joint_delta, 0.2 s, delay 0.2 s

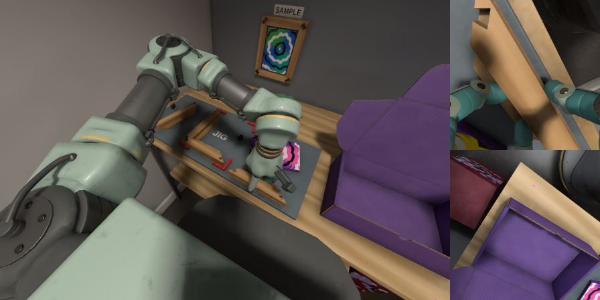R joints 4 127 13 113 -84 109 81, 319 -403 293, 0 0 -100, 0 100 0, 142, tips 0 -82 147, 71 41 147, -71 41 147. L joints 98 24 -99 128 -117 97 -111, 353 63 50, 0 0 -100, -100 9 0, 37, tips 0 28 147, 22 -14 146, -22 -14 145. Torso joints 260. Base. Head 29 50. Camera 92 35 491, 56 31 -77, 48 -88 0

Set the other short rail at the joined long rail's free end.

R499501501500500499501500 L537551538458547545590485t500492498i498506499m502505499 B500500500 E500500
